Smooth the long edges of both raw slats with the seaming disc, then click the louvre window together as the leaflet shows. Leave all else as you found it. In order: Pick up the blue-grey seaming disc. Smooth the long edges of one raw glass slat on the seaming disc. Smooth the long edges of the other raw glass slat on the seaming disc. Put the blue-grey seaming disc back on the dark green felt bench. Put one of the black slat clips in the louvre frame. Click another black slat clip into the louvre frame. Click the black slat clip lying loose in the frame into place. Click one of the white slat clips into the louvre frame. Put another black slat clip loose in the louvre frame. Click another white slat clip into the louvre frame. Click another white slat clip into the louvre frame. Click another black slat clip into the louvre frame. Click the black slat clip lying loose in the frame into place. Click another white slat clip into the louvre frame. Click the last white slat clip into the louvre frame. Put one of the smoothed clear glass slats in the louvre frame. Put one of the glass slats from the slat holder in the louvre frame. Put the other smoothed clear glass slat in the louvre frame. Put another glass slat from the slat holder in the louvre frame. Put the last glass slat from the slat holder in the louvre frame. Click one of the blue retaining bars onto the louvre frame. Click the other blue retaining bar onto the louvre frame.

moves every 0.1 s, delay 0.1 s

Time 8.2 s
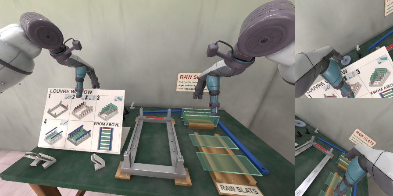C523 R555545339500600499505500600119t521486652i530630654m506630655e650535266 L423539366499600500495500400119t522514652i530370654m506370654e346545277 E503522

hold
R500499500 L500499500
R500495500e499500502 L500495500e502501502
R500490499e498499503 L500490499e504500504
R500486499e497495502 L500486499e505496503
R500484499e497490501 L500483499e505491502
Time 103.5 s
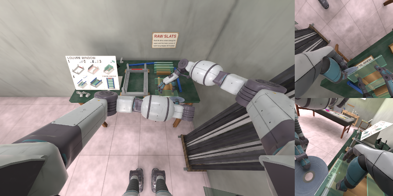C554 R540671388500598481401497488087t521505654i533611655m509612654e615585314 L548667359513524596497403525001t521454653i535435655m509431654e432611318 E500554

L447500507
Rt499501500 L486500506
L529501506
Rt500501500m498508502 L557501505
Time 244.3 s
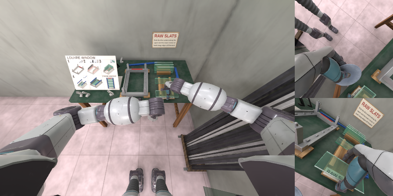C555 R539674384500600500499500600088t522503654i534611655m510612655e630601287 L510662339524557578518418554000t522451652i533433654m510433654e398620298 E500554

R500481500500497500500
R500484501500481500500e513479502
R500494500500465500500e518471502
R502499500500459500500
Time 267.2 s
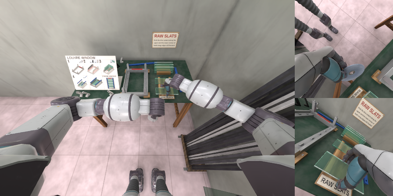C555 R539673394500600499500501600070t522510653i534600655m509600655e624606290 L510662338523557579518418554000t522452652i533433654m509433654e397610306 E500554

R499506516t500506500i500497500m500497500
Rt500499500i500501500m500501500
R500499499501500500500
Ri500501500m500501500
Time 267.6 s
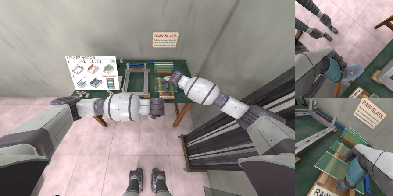C555 R539674399500600499499501600073t522508653i534601655m509602655e622606292 L510662338523557579518418554000t522452652i533433654m509433654e397610306 E500554

Rt500499500i500501500m500501500
Rt500497500i500503500m500503500
Rt500493500i500509500m500508500
Ri500509500m500509500
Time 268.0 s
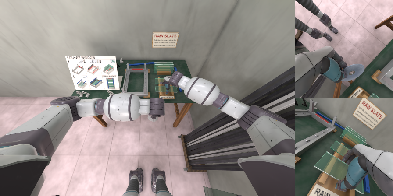C555 R539674398500600500499500600077t522506653i534604655m509604655e622606292 L510662338523557578518418554000t522452652i533433654m509433654e397610306 E500554

Rt500497500
R500498500t500501500e502496502
R500486500t500502500e504492503
R500474501t500502500e505489504
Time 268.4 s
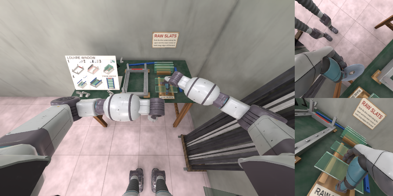C555 R539673398500600500499500600089t522502653i534612655m509611655e622606292 L510663338523557578518418554000t522452652i533433654m509433654e397610306 E500554

R500478500
hold
hold
hold
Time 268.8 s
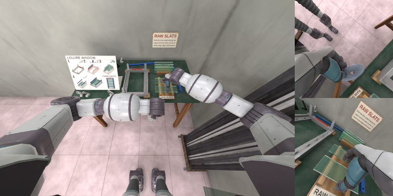C555 R539667398500600500499500600088t522504653i534612655m509612655e624603293 L510663338523558578518418555000t522452652i533433654m509433654e397610306 E500554

R500499501
hold
R500495508i500501500m500501500
R500487522
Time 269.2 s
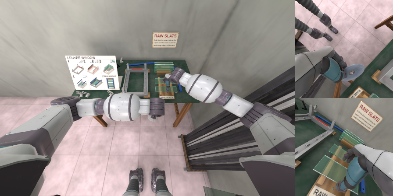C555 R539666399500600500499500600088t522504653i534612655m509612655e623603294 L510663338523557578518418554000t522452652i533433654m509433654e397610306 E500554

R500485537
R499492545500499500500
R500504547e476495526
R500512545
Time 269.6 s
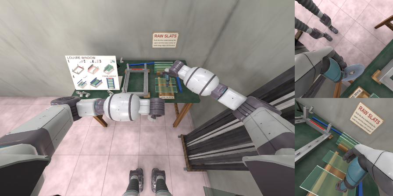C555 R539663416500600499498501600089t522504653i534612655m509612655e615601303 L510663338523557578518418554000t522452652i533433654m509433654e397610306 E500554

R500513534
R500508517
hold
hold
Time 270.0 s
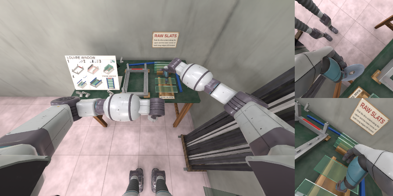C555 R539667425500600499498501600089t522504653i534612655m509612655e609601307 L510662338523557578518418554000t522452652i533433654m509433654e397610306 E500554

hold
hold
R500508500t500501500i500499500m500498500
R500516499t500504500i500496500m500495500
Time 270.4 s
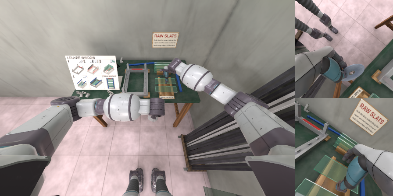C555 R539667425500600500498500600088t522504653i534612655m509612655e609601307 L510662338523557579518418554000t522452652i533433654m509433654e397610306 E500554

R500520499
R500517499t500504500i500496500m500495500
R500510500t500504500i500496500m500495500
Rt499504500i500496500m500495500
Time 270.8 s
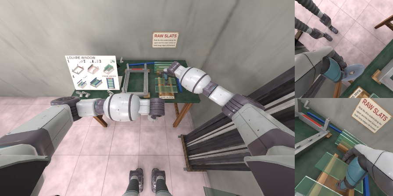C555 R539674424500600500498500600078t522508653i534607655m509606655e607604306 L510662338523557578518418554000t522452652i533433654m509433654e397610306 E500554

Rt499504500i500495500m500495500
Rt500504500i500495500m500499500
Rt500499500i500495500
Rt500503500i500499500m500497499
Rt500512500i499496500m499493499
Rt501521498i499492499m499490498
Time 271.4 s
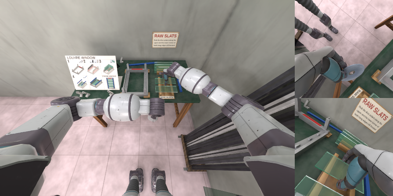C555 R539674425500600500498500600071t521511654i534602655m509602655e607604306 L510662338523557578518418554000t522452652i533433654m509433654e397610306 E500554

Rt501522498i499491499m500490498
Rt501522498i499489499m500488498
R500497500t501522498
R500487498
R500478494
R500480478e519493491
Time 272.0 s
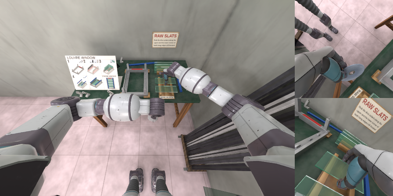C555 R539671424500600500498500600070t521512653i533602655m509602654e609603305 L510662338523557578518418555000t522452652i533433654m509433654e397610306 E500554

R500491461e526498481
R500499450e528503474
R500499448e527504472
R500500448e526502473
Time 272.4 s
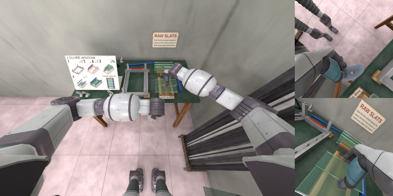C555 R539668409500600501498499600070t521512653i533602655m509602655e620603297 L510663338523557578518418554000t522452652i533433654m509433654e397610306 E500554

R500501447e524502473
R500501447499501500500e522501474
R500500448e521500474
R500502450e519500476
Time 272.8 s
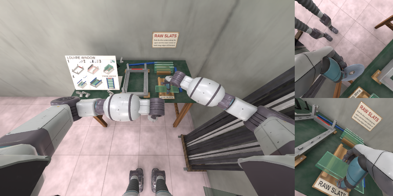C555 R539668387500600501499499600070t521512653i533602655m509602655e630604285 L510662338523557578518418554000t522452652i533433654m509433654e397610306 E500554

R500504455e516501478
R499512472e508503485
R500519490
R499516506
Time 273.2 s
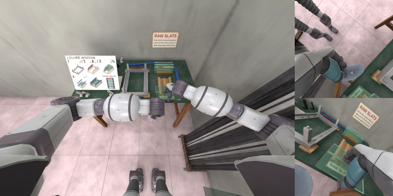C555 R539671373500600501499499600070t521512653i533602655m509602655e634605279 L510662338523557579518418554000t522452652i533433654m509433654e397610306 E500554

R500507515
R500499519 Lt505481493i497513494m499509496
R500499518
R500500518
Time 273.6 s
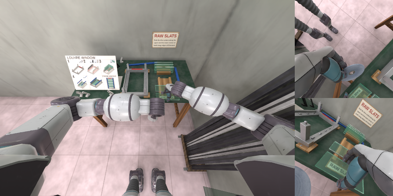C555 R540674378500600500499500600070t521512653i533602655m509602655e631606282 L510663338523557579518418554000t521452652i533434654m509433654e397610306 E500554

R500500517
R500501512
R500502505t500517499i500492500m500491499
Rt500506500i500497500m500497500
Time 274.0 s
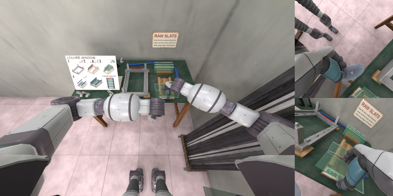C555 R539674384500600500499500600070t521512653i533602655m509602655e629607284 L510663338523557578518418554000t521452652i532434654m509434654e397610306 E500554

Rt500499500i500501500m500501500
R500501500
Ri500501500m500501500
Rt501500500i500501500m500501500
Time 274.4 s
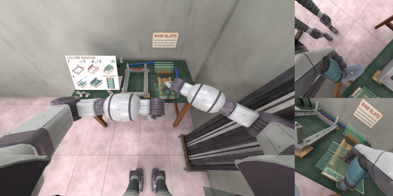C555 R539674384500600500499500600073t521509653i533603655m509603655e629607284 L510663338523557578518418554000t521452652i532434654m509434654e397610306 E500554

Rt500498500i500503500m500504500
Rt500494500i500507500m500510500
Rt500493500i500507500m500512500
Rt500496500i500505500m500511500
R500498500t500499500
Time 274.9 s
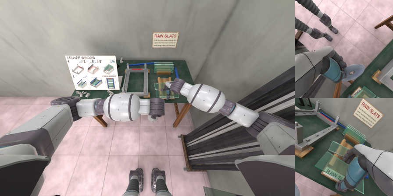C555 R539674384500600500499500600088t521503653i534610655m509612655e629607284 L510663338523557578518418554000t521452652i532434654m509434654e397610306 E500554

R500489500t500501500e503493503
R500481500500497500500
R500484501500481500500m500497500
R500495499499465499500m500496500
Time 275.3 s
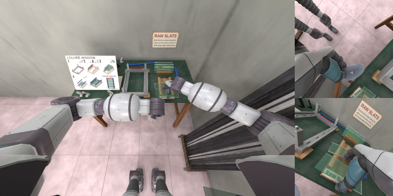C555 R539669384500600500495500600090t521504653i534612655m509617655e631603285 L510662339523557579518418554000t521452652i532434654m509434654e397610306 E500554

R501499500499459500500m500496500
R501500501500460501500e515469508
R501500501500463501500 Li498512495m499509495
R500500501499466501500e505472515
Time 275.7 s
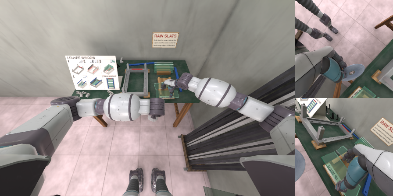C555 R539669383502600501443501582088t521504653i534612655m509612655e637591288 L510663338523557578518418554000t521452652i532434654m509434654e397610306 E500554

R500499500499468501500
R501499501499468501500
R501501500499468501500
R500500501499467501500
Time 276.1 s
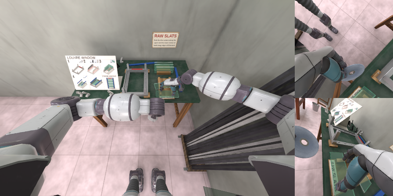C555 R540669384502600501412501548088t521504653i534612655m509612655e636585293 L510663338523557578518418554000t521452652i533434654m509434654e397610306 E500554

R499500500499465501500
R499500500499461500500
R499500502496464501500e470504528
R499500508490478501500
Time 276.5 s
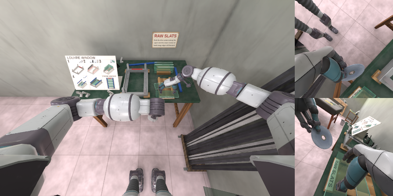C555 R540669383501600501400500507088t521504653i534612655m509612655e630587298 L510663338523557579518418554000t521452652i533434654m509434654e397610306 E500554

R500500512485492501500
R500503512483499501500
R500506510486500500500
R500512506492501500500
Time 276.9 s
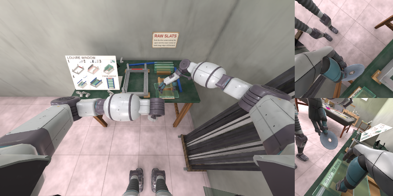C555 R540669387499599485401497487088t521504653i534612655m509612655e617589309 L510663338523557578518418555000t521452652i533434654m509434654e397610306 E500554

R500516502
R501523498
R501527497t497501500
R503527498t497503500
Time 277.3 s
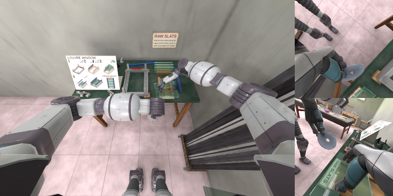C555 R539671390499598479401497488089t524502653i534612655m510611654e611590314 L510663339523557579518418554000t521452652i533434654m509434654e397610308 E500554

R504527498t496504500
Rt496505501
Rt495506501m498503503
Rt494507501 L508498507501500499500
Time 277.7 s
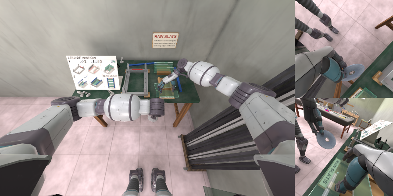C554 R539671391500598480401498488090t524501653i534612655m511610652e611591315 L510664339523558578518418555000t521452652i533434654m509434654e397610308 E500554

Rm497503504 L526499512502498496500
Rt493508500m497504504 L544500517503496494500
Rt493509500m497504504 L552501519503495493500
L551501518503496492500
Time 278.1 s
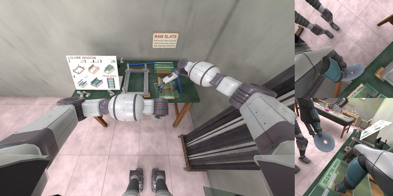C554 R539671390500598480401497488090t524501653i534612655m510611653e612591314 L522663343524554581512416553000t521452652i533434654m509434654e409614310 E500554

Rt492509500m497504504 L547502517503496492500e536514502
L538504516503497494500
L523512515502499496500
Rt492509501 L509515514501500498500
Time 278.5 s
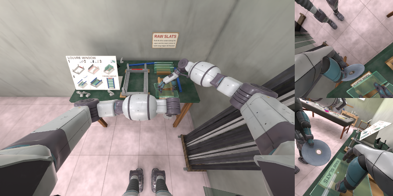C554 R539671390499598480401497489089t523503653i534612655m509612654e612591314 L538664347524549584502414550000t521452652i533434654m509434654e420618311 E500554

Rt491509501m497503503 L501511510
hold
hold
Rt492506500m498502502
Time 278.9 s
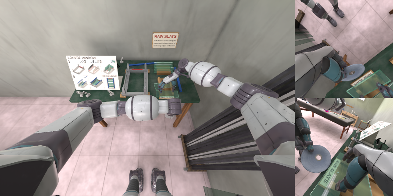C554 R540670390499598480401496489088t523503654i534612655m509612655e612591314 L540668349525548584500413549000t521452652i533434654m509434654e421619310 E500554

Rt497505500i500498500m499499500
Rt498507500i500497500m500496499
Rt499509500i500496500 L500501506
Rt498509500i500498500m499497501 L501501508
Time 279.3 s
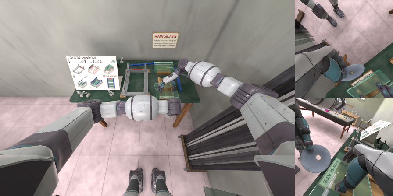C554 R539671390500598480401498488088t525501653i533609655m511611653e612590314 L540668349525548584500413549000t521452652i533434654m509434654e421619310 E500554

Rt497508501i500501500m498499502 L502501508
Rt497507501 L502502506
Rt497506501i500502500m498499502
Rt497505500m498500502
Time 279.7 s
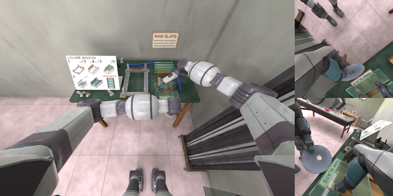C554 R539671390500598480401498488088t525502653i534610655m511611653e611590314 L540668351525548584500413549000t521452652i533434654m509434654e421619310 E500554

Ri500501500
Rt496504500i500501500 L500502505t505484494i498510496m500508496
L499501510t504487496i499509497m500506497
L496502515t504490497i499507497m500505498
L488504517t504492498m499503499
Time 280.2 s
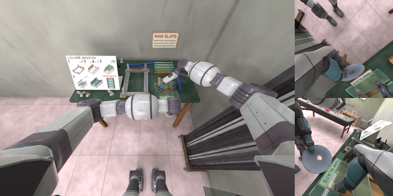C554 R539671390500598480401498488089t525502653i534611655m510611653e611590314 L540667352525548584500413549000t521452653i533434654m510434654e421618311 E500554

L481507517t503493498i499505498
Rm499500502 L479507514t501493498i500503499m499502499
L479506512t501493498m500501499
L479507512t500493498i500502499
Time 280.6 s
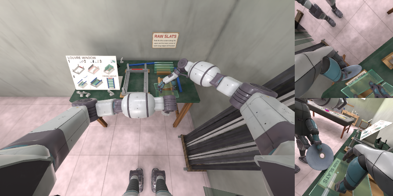C554 R539671390500598480401498488089t525502653i534611655m510611653e612590314 L534668355525548584500413549000t523454653i533435654m509434654e415617310 E500554

Rt497503501 L480508514t500494498m500501500
L488507512i499502500
Lt500494498
hold
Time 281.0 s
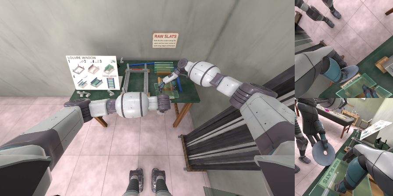C554 R539671390500598480401498488089t525501653i534611655m511610653e612590314 L526669357525548584500413549001t523455653i533433654m509433654e408615308 E500554

hold
Lt501491498i499504498
L501501504499500500500t501484495i499507497m500506497
L501496495494501502500t502476491i498511495m499510495
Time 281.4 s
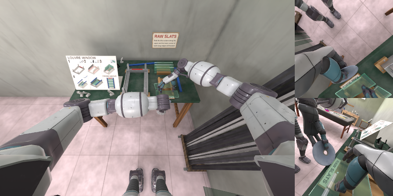C554 R539671390500598480401498488089t525501653i534611655m511610653e611590314 L526669357525548584500413549001t522455653i533433654m509433654e408615308 E500554

L501491485489501503500
L502487479486502503500i497512495
L502489479486502503500t502480492m499511495
L501494488491501502500
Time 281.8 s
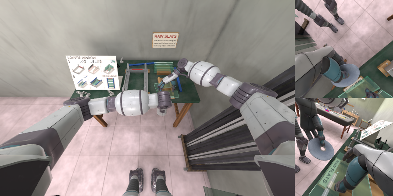C554 R539671390500598480401498488089t525501653i534611655m511610653e611590314 L526666350525558577503420559000t522451652i533433654m509432654e409613310 E500554

L501499497
hold
hold
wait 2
L501503503
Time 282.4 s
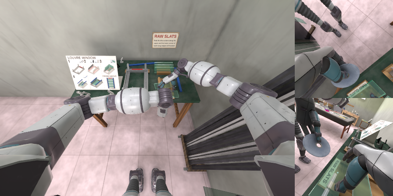C554 R539671390500598480401498488089t525501653i534611655m511610653e611590314 L526664346524564573505424565000t522451652i533433654m509433655e410613311 E500554

L502504502
Lt501480493
hold
hold
L502509503506497502500t501477490i498514494m499513493
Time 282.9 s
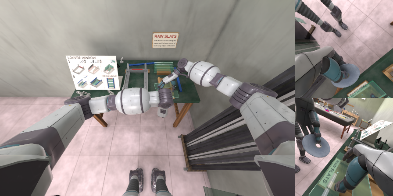C554 R539671390500598480401498488089t525501653i534611655m511610653e611590314 L526665346524564573505424565000t522451653i533433654m509433655e410613311 E500554

L503515503513495503500t502474489i497516494m499514493
L504520501517494503500t502473488i497516493m498514492
L504519501519493503500
L504519501519493504500
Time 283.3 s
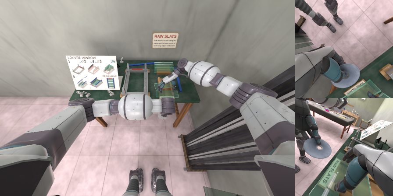C554 R539671390500598480401498488089t525501653i534611655m511610653e611590314 L527670347515548586504412548000t522451652i533433654m509433655e414617309 E500554

L504519502518493504500
L505519502518493503500
L504520503518493503500
L504520503518493503500
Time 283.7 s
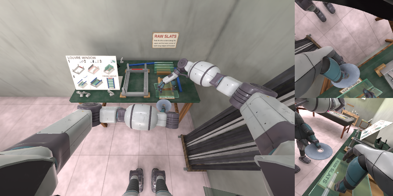C554 R539671390500598480401498488089t525501653i534611655m511610653e611590314 L528675347504525597505403524000t522451652i533433654m508433655e422623306 E500554

L504520503518493504500
L505520503519494504500
L504519504518494503500
L503515509514495502500
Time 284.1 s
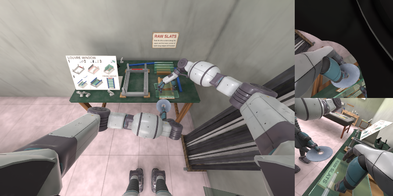C554 R539671390500598480401498488089t525501653i534611655m511610653e611590314 L528680348496502600509400502000t522451652i533433654m508433655e429628303 E500554

L503509515510496502500
L502502522
L501499525500500500500
L501503524494502495500
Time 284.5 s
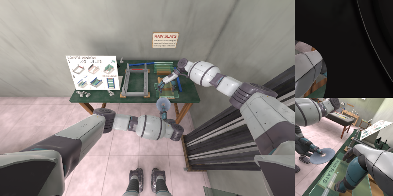C554 R539671390500598480401498488089t525501653i534611655m511611653e611590314 L528681355491489599511401490000t522451652i533433654m508433655e435629303 E500554

L501510518488503490500
L500514514485505487500t501474489m499515492
L498514513485505488500
L482513512489504492500
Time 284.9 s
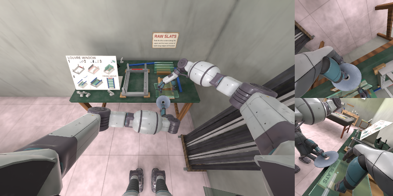C554 R539671391500598480401498488089t524501653i534611655m510611653e611590315 L529685360496505600495400505000t520455653i533435653m508434654e427627304 E500554

L466510510t504469488i497513495m500512494
Rt497504500 L454508508
L459506507t512466487m500511494
L492506506
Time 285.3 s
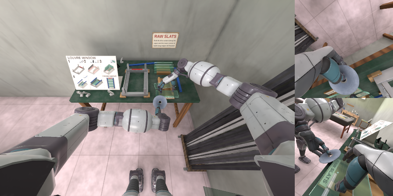C554 R539671390500598480401498488089t524501653i534611655m510611653e612590314 L515686361499508600492401508001t511456652i533434654m509435654e411624301 E500554

L531506506t516467488i497514494
L556506505e556508509
L563506506m499509495
L563506506
